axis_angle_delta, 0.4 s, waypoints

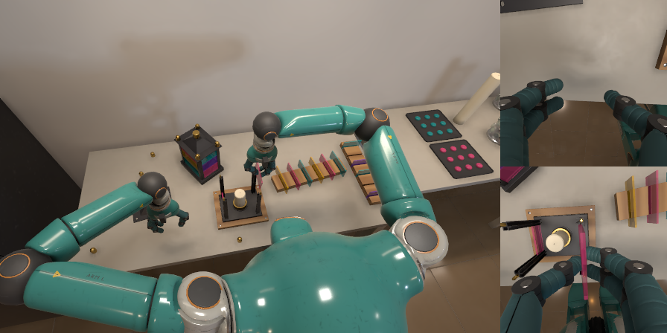R 404 -2 224, 11 0 -99, -9 -100 -1, 0, tips 0 -8 144, 12 8 146, -12 7 146. L 340 312 123, 0 1 -100, -9 -100 -1, 46, tips 0 32 145, 12 -31 147, -12 -31 147. Base. Camera -83 189 953, 57 -19 -80, -27 -96 3

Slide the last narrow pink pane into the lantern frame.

right position: 0.1 0.2 -2.4; rotation: -0.99 0.12 -0.02 5.1; gripper: 0.0; thumb: 0.0 2.7 -1.7; index: 0.0 -2.2 -1.2; middle: 0.0 -2.2 -1.2
left position: 0.0 0.0 0.0; gripper: 4.6; thumb: 0.0 0.0 0.0; index: 0.0 0.0 0.0; middle: 0.0 0.0 0.0
base: 0.0 0.0 0.0
